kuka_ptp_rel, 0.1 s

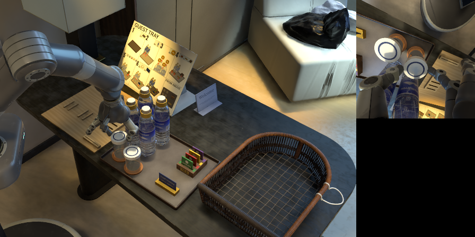R joints 32 40 59 124 -63 46 -100, 486 156 886, 5 8 -100, -86 52 0, 59, tips 0 -42 176, 30 113 166, 0 40 178, -30 114 166. Torso joints 749. Base. Camera 486 -960 1934, 15 74 -66, 98 -18 2

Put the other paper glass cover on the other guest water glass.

PTP_REL {A1 -0.31, A2 0.26, A3 -0.54, A4 0.11, A5 -0.37, A6 -0.50, A7 0.46}
GRIP(44.5)
